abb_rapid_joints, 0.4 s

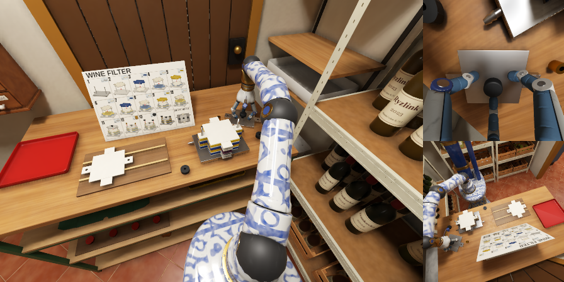R joints 34 57 36 46 -30 84 -41, 637 -215 32, -1 0 -100, 85 53 -1, 58, tips 0 -38 147, 32 19 147, -32 18 146. Torso joints 419. Base. Camera 16 129 592, 65 -18 -74, -27 -96 0
MoveAbsJ [33.9,56.9,36.1,46.2,-29.9,83.9,-40.8], vmax, fine, tool0;
g_MoveTo 58.4;
Set_thumb [0.0,-37.7,146.5];
Set_index [32.4,18.6,146.5];
Set_middle [-31.6,18.2,146.4];
Set_torso [419.2];
Set_base [0.0,0.0,0.0];

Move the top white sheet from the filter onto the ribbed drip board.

MoveAbsJ [29.2,57.8,35.8,29.6,-30.0,97.9,-49.3], vmax, fine, tool0;
g_MoveTo 48.3;
Set_thumb [0.0,-47.6,150.6];
Set_index [36.2,21.1,150.7];
Set_middle [-36.6,20.8,150.5];
